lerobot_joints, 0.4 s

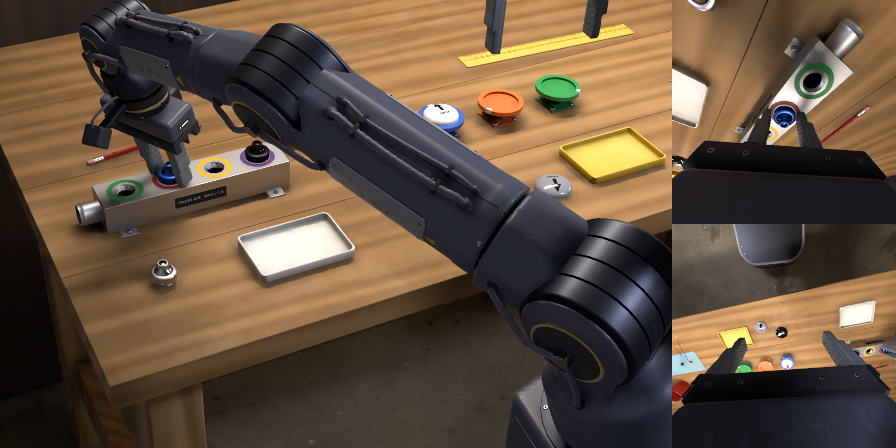R joints -35 40 13 71 -22 85 50, 441 67 290, 0 0 -100, 0 100 0, 110. L joints 30 63 10 34 -12 73 -78, 641 457 56, 15 -21 -97, 80 60 -1, 36. Torso joints 524. Camera -518 657 876, 74 -27 -61, -33 -94 2
{"right_j1.pos": -34.7, "right_j2.pos": 40.1, "right_j3.pos": 12.7, "right_j4.pos": 70.6, "right_j5.pos": -22.1, "right_j6.pos": 85.4, "right_j7.pos": 50.3, "right_grip.pos": 100, "left_j1.pos": 29.8, "left_j2.pos": 62.8, "left_j3.pos": 10.0, "left_j4.pos": 33.7, "left_j5.pos": -12.4, "left_j6.pos": 72.7, "left_j7.pos": -78.3, "left_grip.pos": 33, "t1.pos": 523.5}

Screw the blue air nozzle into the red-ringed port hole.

{"right_j1.pos": -34.7, "right_j2.pos": 40.1, "right_j3.pos": 12.6, "right_j4.pos": 70.5, "right_j5.pos": -22.1, "right_j6.pos": 85.4, "right_j7.pos": 50.2, "right_grip.pos": 100, "left_j1.pos": 24.8, "left_j2.pos": 54.8, "left_j3.pos": -0.3, "left_j4.pos": 50.9, "left_j5.pos": -10.1, "left_j6.pos": 54.4, "left_j7.pos": -35.5, "left_grip.pos": 42, "t1.pos": 523.4}
